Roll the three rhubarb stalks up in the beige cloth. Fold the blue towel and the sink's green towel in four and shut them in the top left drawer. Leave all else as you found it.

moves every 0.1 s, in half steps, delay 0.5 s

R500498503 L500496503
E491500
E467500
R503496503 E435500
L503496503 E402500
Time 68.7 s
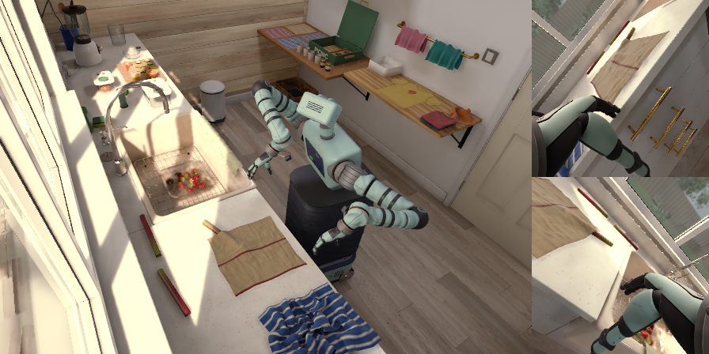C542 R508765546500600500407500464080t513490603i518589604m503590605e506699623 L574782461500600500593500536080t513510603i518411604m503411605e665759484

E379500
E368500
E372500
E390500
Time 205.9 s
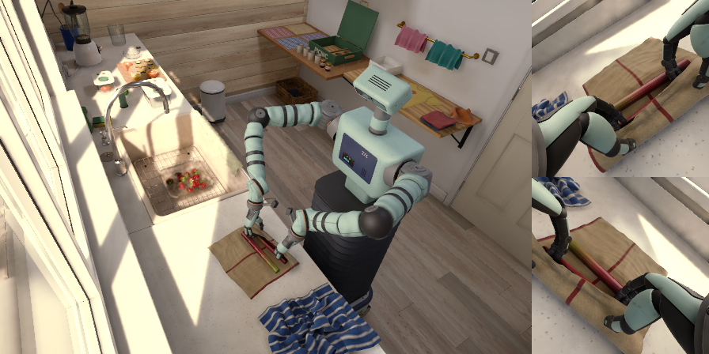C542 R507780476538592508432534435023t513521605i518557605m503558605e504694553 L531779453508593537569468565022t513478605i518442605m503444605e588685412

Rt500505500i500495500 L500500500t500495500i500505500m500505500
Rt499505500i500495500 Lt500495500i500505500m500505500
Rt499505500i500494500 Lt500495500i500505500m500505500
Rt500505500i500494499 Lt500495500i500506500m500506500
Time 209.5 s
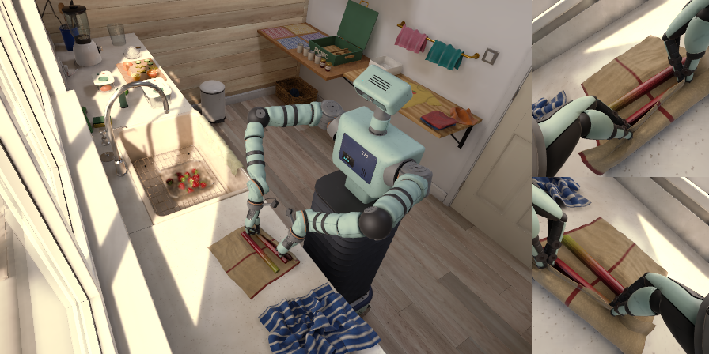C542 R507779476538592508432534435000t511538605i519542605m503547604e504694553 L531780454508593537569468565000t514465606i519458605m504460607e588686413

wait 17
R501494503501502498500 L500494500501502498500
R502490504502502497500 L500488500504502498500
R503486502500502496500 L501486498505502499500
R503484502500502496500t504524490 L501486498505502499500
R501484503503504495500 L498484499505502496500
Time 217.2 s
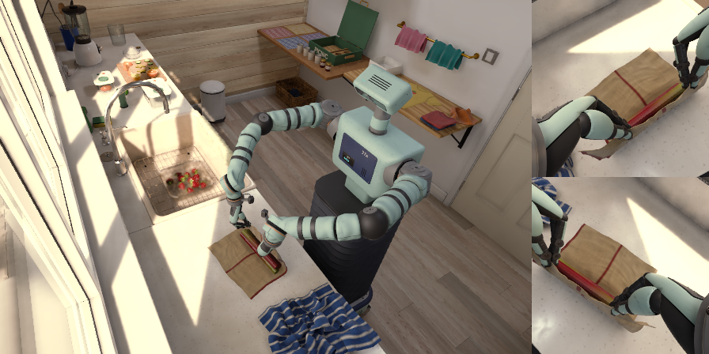C542 R497762471565574517439564453000t511539605i519542605m504547604e507693543 L517762444533574558561436547000t514465606i519458605m504460607e586688414

R492508498 L494508494
R492508498498500503500 L493508496496500502500
R492510498 L493508496496500502500
R494510499498500503500 L496510495498500503500
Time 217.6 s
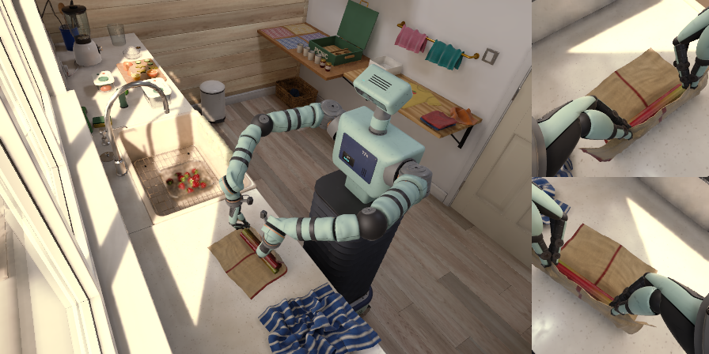C542 R495763470565575517439564453000t511539605i519542605m504547604e507695541 L516763443533574558561436547000t514465606i519458605m504460607e585690415

R496510500 L498510496498500503500
R496510500498500503500 L497510498498500503500
R496508500495500504500 L497510498497500505500
R497510501495500504500 L498510496495500504500
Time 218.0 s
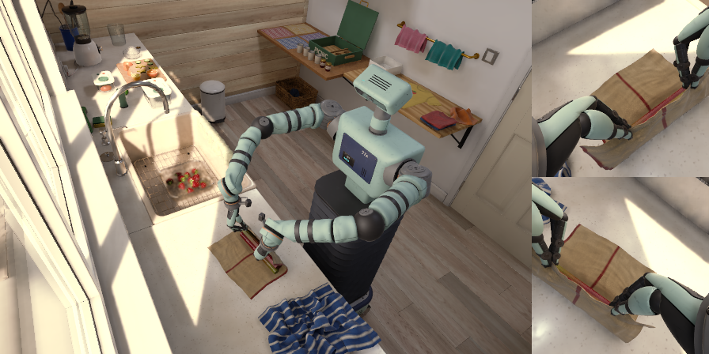C542 R493766469563576516437562452000t511539605i519542605m504547604e508697540 L514766442531576557562438548000t514465606i519459605m504460607e584692416

R497510501497500505500 L499510497495500504500
R497512501497500505500 L498510499497500505500
R497512501496500507500 L498512499497500505500
R497512501496500507500 L499512497494500506500
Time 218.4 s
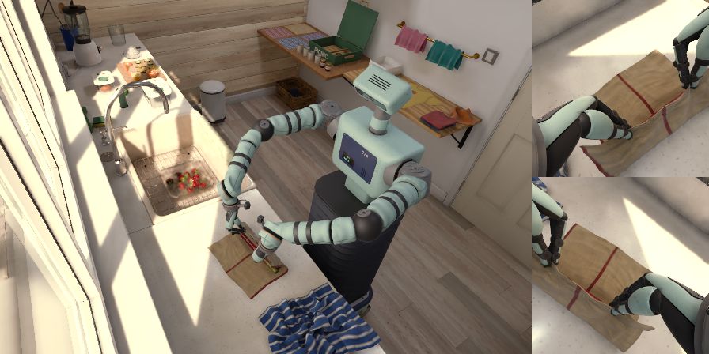C542 R492769468562577514436560451000t511539605i519542605m504547604e508699540 L512769441530577556564440549000t514465606i519459605m504460607e583693416

R499510502494500506500 L501512498494500506500
R501510503494500506500 L502512501496500507500
R501512503496500507500e498502499 L503512502496500507500
R502514504495500509500 L504512500493500508500e497500501
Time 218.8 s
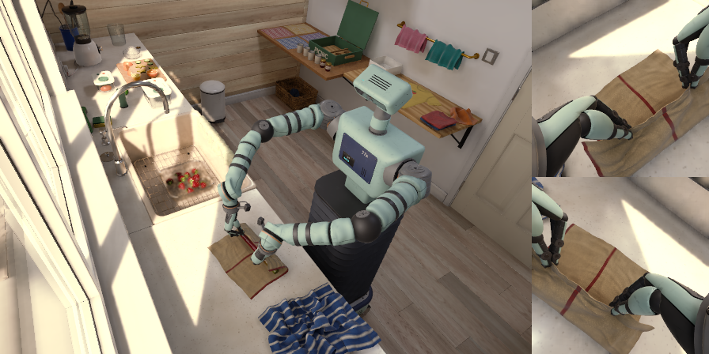C542 R491772467559580512434556450000t511538605i519542605m504547604e508701540 L511771441527580554566444550000t514465606i519459605m504460607e583695416

R502514504494500510500 L504512500492500509500e496494502
R504512505492500509500 L503512502492500509500
R506514506492500509500 L505514503492500509500
R506514506491500511500 L507514504491500511500
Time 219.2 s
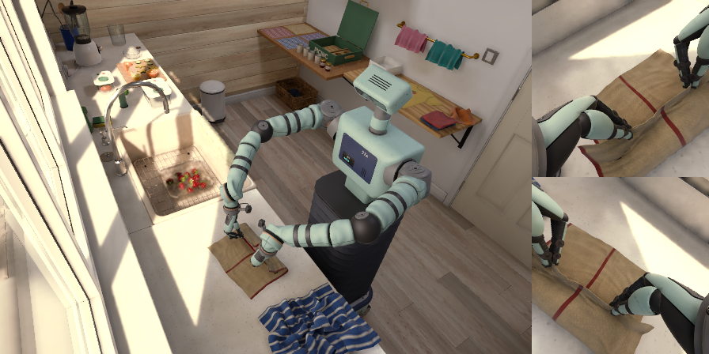C542 R490775467555583509432551448000t511538605i519542605m504547604e507701541 L511775440524583551568449552000t514465606i519459605m504460607e584696416

R506514506491500511500 L508514502491500511500
R504512505492500509500 L508512502494500510500
R505508503496500507500 L508508502495500509500
R505504503498500503500 L504504500
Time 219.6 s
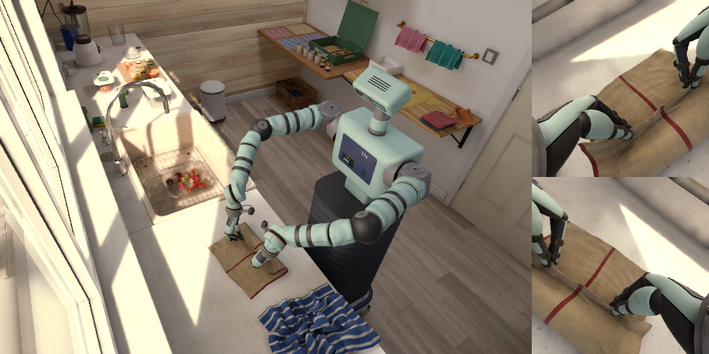C542 R490779467549587505429544445000t511538605i519542605m504547604e506701544 L511779440518587546571456555000t514465606i519459605m504460607e583694416

Li497515493
L502496501
hold
hold
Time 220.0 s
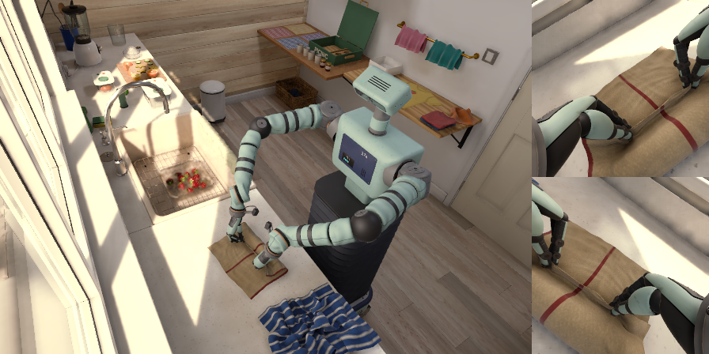C542 R491782468543590500426536443000t511538605i519542605m504547604e506700546 L512782441511590542574465557000t514465606i519459605m504460606e583693416

hold
hold
Rt504523490 Lt501474489m500508495
R501496503t503514495i498491496m500500499 Lt500483493i499509496m499502497
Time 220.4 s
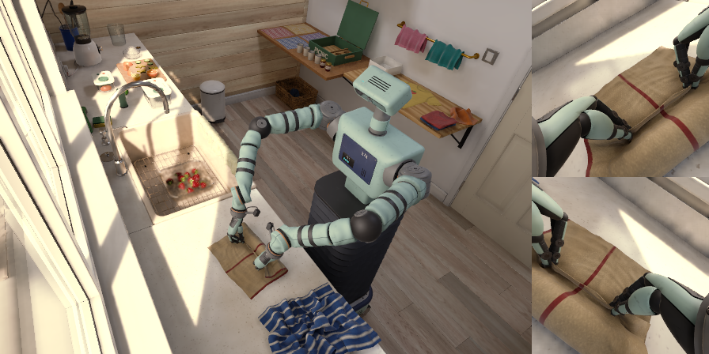C542 R491783468542591500426535443000t511538605i519542605m504547604e505700546 L512783441510591541575466557000t514465606i518458605m504460606e583693416

Rt502495499i500506500m500507501 Lt499501498i500493500m499488500
Rt501482500i500512500m500511501 Lt498515499i500485500m500483500
Rt503482499i499519500m500511501 Lt497518499i500483500m501484500
Rt502481499i499516499 Lt498517499i500486499m501487500
Rt500491500i499508500m500503501 Lt499508500i500494500m500493500
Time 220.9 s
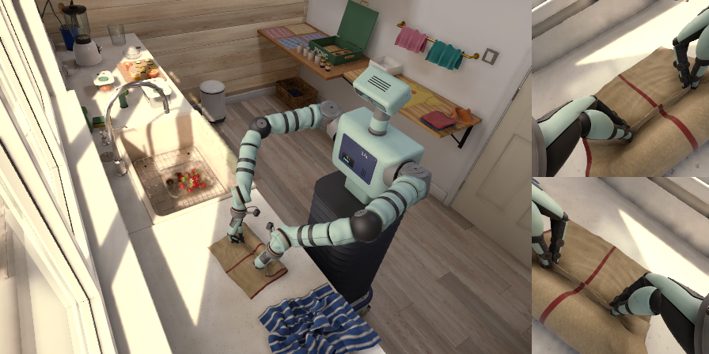C542 R491783468542591500426535443000t511538605i519542605m504547604e505700546 L512783441510591541575466557000t515465606i518457606m504461606e583693416

Rt500496500 Lt500502500i500499500
Ri500499500 Li500501500m500499500
R502496501t500501500 L502498501
R500498500 L500498500
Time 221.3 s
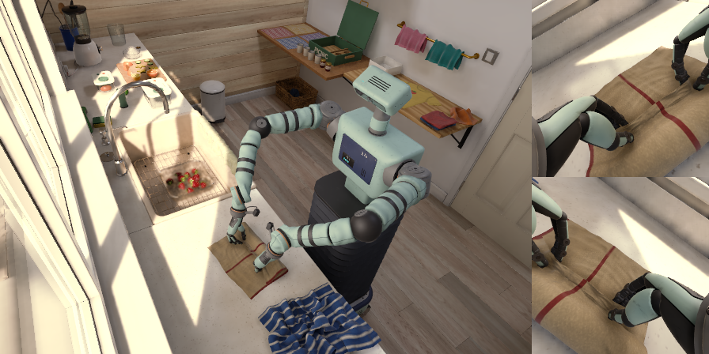C542 R491783468542591500425535443019t513525605i518555606m504558605e505700546 L512783441510591541575466557019t513477605i518443606m504446605e583693416

R500498500 L500496500
R500496500 L500496500
hold
R500496500 L500498500
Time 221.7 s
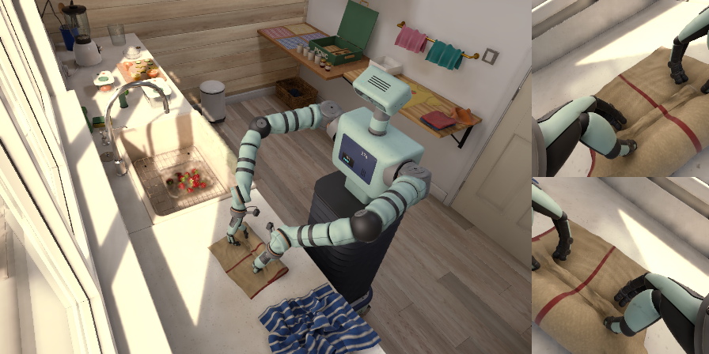C542 R491783468542591500426535443028t513519604i517560605m504560606e505700546 L512783441510591541575466557028t513481605i518440606m504440605e583693416

hold
R500498500 L500496500
hold
R500496500 L500498500
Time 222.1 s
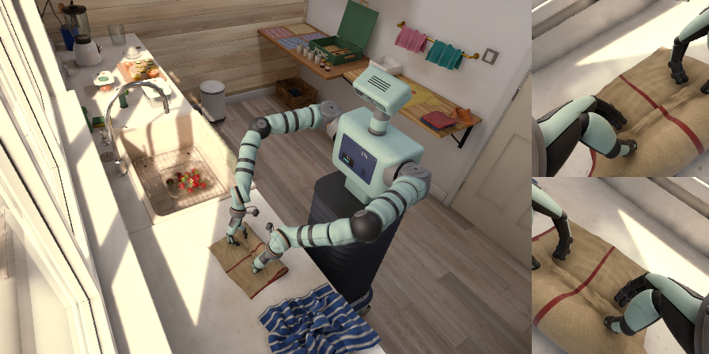C542 R490783468542591500426535443027t513520604i517559605m504559606e506701546 L511783440510591541575466557028t513481605i518441605m504440605e583694416

R500496500 L500498500
R500496500
L502496501
R502498501 L500496500
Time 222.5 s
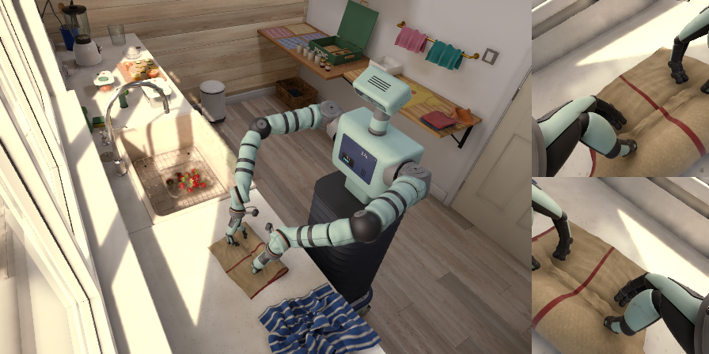C542 R490783467542591500426535443027t513520604i517559605m504559606e506701545 L511783440510591541575466557028t513481605i518441605m504440605e583694416

R502498501
R500496500
hold
L502498501
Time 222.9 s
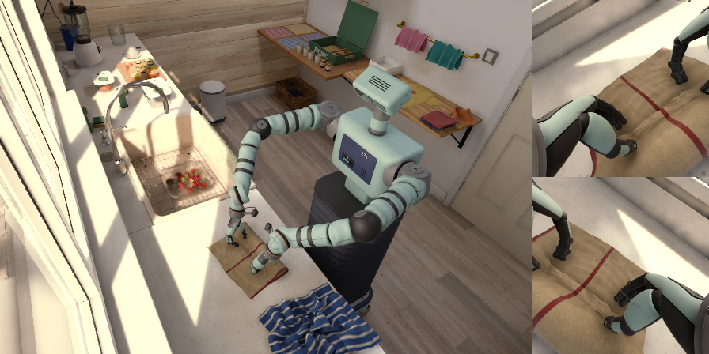C542 R489783467542591500426535443027t513520604i517559605m504559606e506701545 L510783440510591541575466557028t513481605i518441605m504440605e583694416

hold
hold
hold
R500488500498498503500 L500488500497500501500
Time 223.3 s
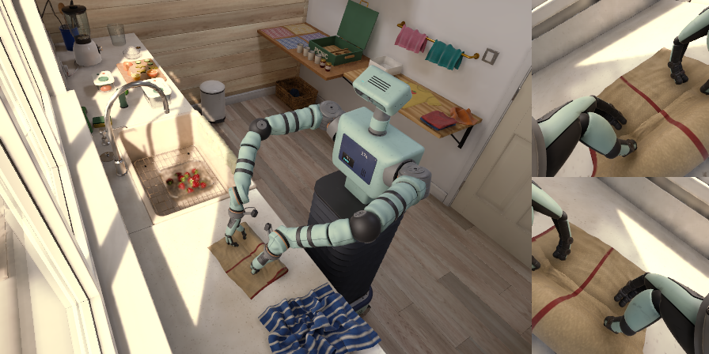C542 R489783467542591500426535443027t513520604i517559605m504559606e506702545 L510783440510591541575466557028t513481605i518441605m504440605e583694416

R497478498498498508500 L498478496493500503500
R495472497498498511500 L498472496491500504500
R495472497498496511500 L497470493491500504500
R494476494497496510500 L493474491490500506500
R489482491496498511500 L493482489489500507500
R476492486495500516500e506496482 L486494477486500508500e492494514
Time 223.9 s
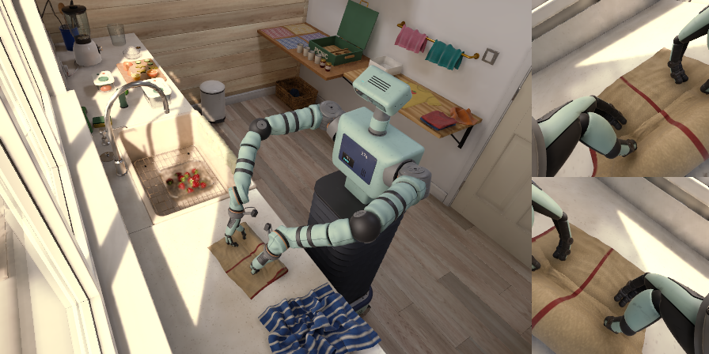C542 R488782466541591499425533442027t513520604i517559605m504559606e506700545 L509782439510591539575467558028t513481605i518441605m504440605e583693416

R465500477493500519500 L476500467482498510500e487506513
R456506469490500524500 L470508457479498515500e489518510
R452514467489500526500 L469512451478500517500e488528509
R457514470491502523500 L472512458482500515500e487528511
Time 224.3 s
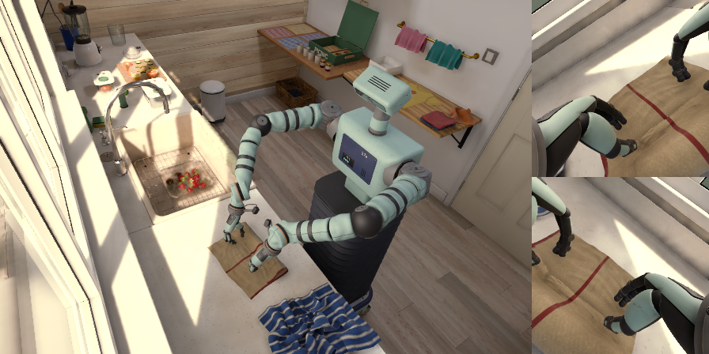C542 R486777465533594498424526440027t513520604i517559605m504559606e506696545 L508777437506594532576474560028t513481605i518441605m504440605e583689417

R468514479492502516500 L479514469487498511500
R483512490 L489512484
R497510498 L497510498496500502500
R502512501 L500510500
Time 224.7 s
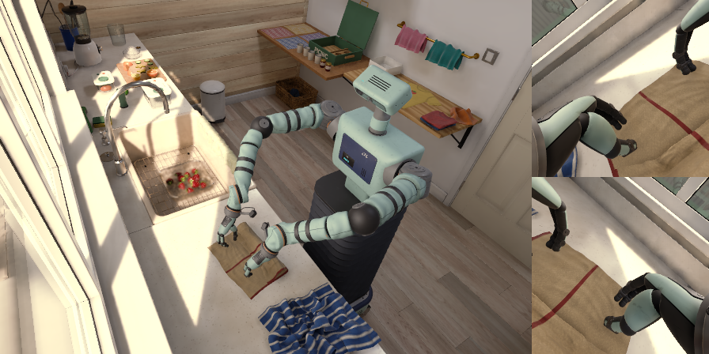C542 R477778459518598493422510439027t513520604i517559605m504559606e508699539 L501778428497598519577490563028t513481605i518441605m504440605e580691419

R502512501 L502510501
R502510501 L502510501
R501510503 L502510501
R503508502 L502508501
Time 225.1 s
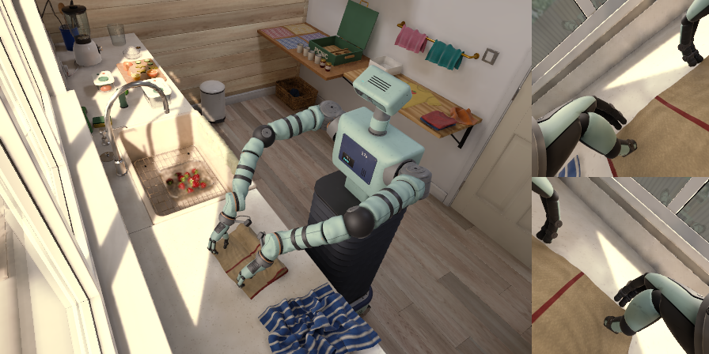C542 R470782454509599489421500439027t513520604i517559605m504559606e510704535 L497781422491599511577500564028t513481605i518441605m504440605e579695421

R503504502 L502506501
hold
hold
R503504502
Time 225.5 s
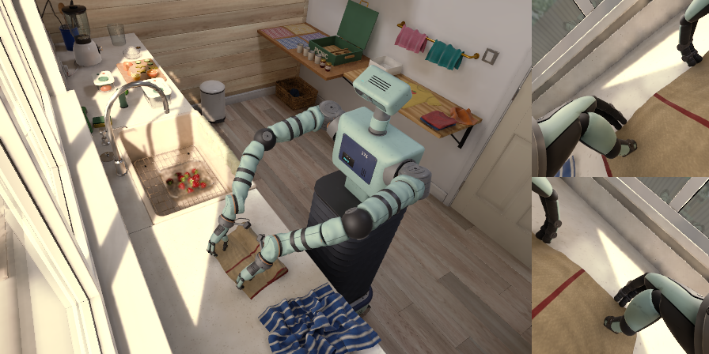C542 R470785454509599489421500439027t513520604i517559605m504559606e511708534 L496784422491599510577500564028t513481605i518441605m504440605e578698421

Rm499501500 Lm499500501
hold
Rm499501501 Lt500499500
Rt500504500i500496500m500497501 Lt500495500i500505500m500504501
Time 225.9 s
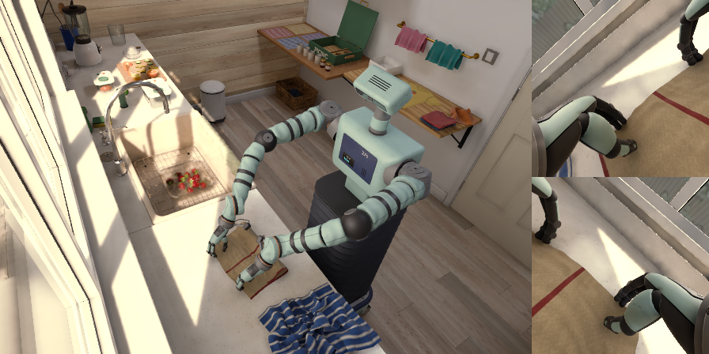C542 R470785454508599488421500439027t513520604i517559605m504559605e511708534 L496785422491599510577501564027t513481605i518441605m504441605e578699421

hold
Rt500504500i500496500m500497501 Lt500495500i500505500m500504500
Rt500504500i500496500m500497501 Lt500495500i500505500m500504500
Rt500504500i500496500m500497501 Lt500496500i500505500m500504500
Ri500496500m500497501 Lt500496500i500505500
Rt500504500i500496500m500497501 Lt500495500i500505500m500503501
